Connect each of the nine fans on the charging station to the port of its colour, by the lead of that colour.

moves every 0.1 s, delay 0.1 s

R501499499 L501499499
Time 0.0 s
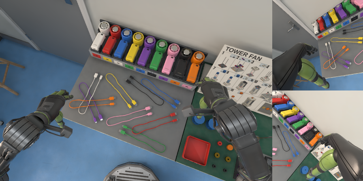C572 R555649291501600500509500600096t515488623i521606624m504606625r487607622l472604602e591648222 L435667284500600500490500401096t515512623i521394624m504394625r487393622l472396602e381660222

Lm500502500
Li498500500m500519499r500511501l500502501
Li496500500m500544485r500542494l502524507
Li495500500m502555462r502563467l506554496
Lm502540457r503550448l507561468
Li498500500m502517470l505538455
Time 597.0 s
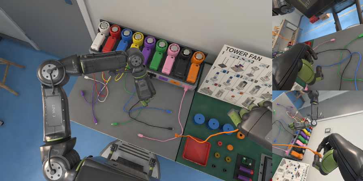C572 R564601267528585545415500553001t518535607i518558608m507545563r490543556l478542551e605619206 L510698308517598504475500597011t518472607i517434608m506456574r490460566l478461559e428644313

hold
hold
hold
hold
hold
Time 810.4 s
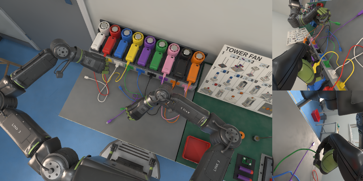C572 R494717297448578535440495420000t518539606i519553607m507544564r490543557l478541552e593680256 L464693341523589539413501549010t517471606i518435607m506456574r490460566l478461560e378655289

R507496507504523515500 L540512478493483503500
R507496507503523515500t501505497i501496498 L541514478492482503500e519490517
R506496508504523516500 L540516481491482502500e526486520
R506497508504523515500 L537518484490482502500
R505497507503521514500t501506497i501495498m500501499l500501499 L535520485490483501500
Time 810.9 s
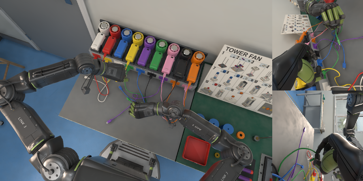C572 R497714302448561560417480448000t518539606i519553607m507544564r490543557l478541552e601687243 L483700332507595531403500522010t517471606i518435607m506456574r490460566l478461560e387650297

R504497506503517511500t500504498i500497499r499500499 L533521486490484500500
R502497504502512508500 L527521486492486500500
R500497501i500497498l501500500 L516519486495491500500
R500498499501501501500m500500501r500500501 L507514487
L502506492499499500500
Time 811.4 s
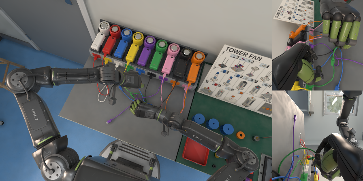C572 R499713306457550575411466471000t518539607i519552608m507545563r489543556l478542551e605686238 L498713323499599516400500496010t517471606i518435607m506456574r490460566l478461560e401649306

Rl500500501
hold
hold
hold
hold
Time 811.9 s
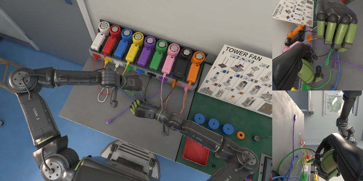C572 R499713305457550575411466471000t518539607i519552608m507545564r490543557l478542552e605686238 L499714322499599515400500495010t517471606i518435607m506456574r490460566l478461560e402649306

L499499500
hold
hold
hold
hold
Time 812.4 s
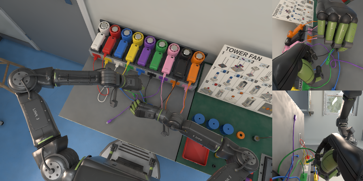C572 R499713305457550575411466471000t518539607i519552608m507545564r490543557l478542552e605686238 L498714322499599515400500495010t517471606i518435607m506456574r490460566l478461560e401649306

hold
L499499499
hold
hold
R491498500498502506500 L501499500500504505500
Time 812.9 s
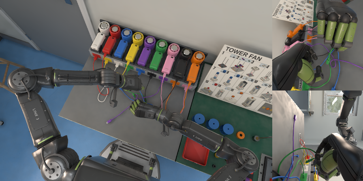C572 R499713305457550575411466471000t518539607i519552608m507545564r490543557l478542552e605686238 L498714322499599515400500495010t517471606i518435607m506456574r490460566l478461560e401649306

R483498502497503512500 L502500500499508511500e519489507
R482499503497502513500 L503500501498511517500
R485499502497502512500t501505497i501496498 L502500501498514521500
R492499500498502507500 L503499501498515522500
R497499499 L503500501497515522500
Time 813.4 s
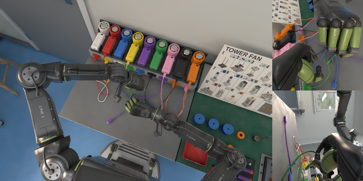C572 R491712307450545574418448477000t518539607i519552608m507545564r490543557l478542552e599699238 L498715323475596515405472515010t517471606i518435607m506456574r490460566l478461560e417643311

L502501500497515521500
L500502499497514520500
L496504496499510514500
L492506493500505508500e510497500
L493504494
